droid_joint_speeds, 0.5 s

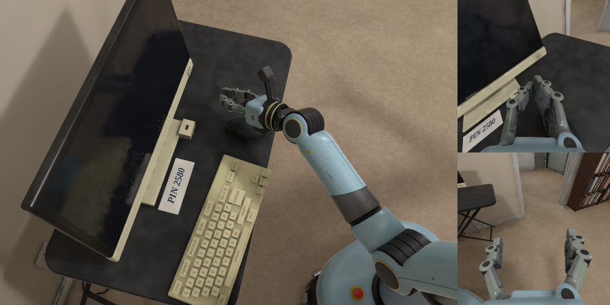R joints -28 63 105 -38 7 -90, 457 -418 159, 86 35 -38, 38 -92 2, 104. L joints 14 1 85 -29 -38 -169, 642 321 110, 84 31 -44, 16 -92 -35, 0. Torso joints 452. Camera 198 608 922, 35 -25 -90, -52 -86 3

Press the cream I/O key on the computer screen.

[0.00, 0.00, 0.00, 0.01, 0.00, -0.01, 0.00, 0.63, 0.01, -1.02, 0.02, 0.31, 0.10, 1.00, 0.000]
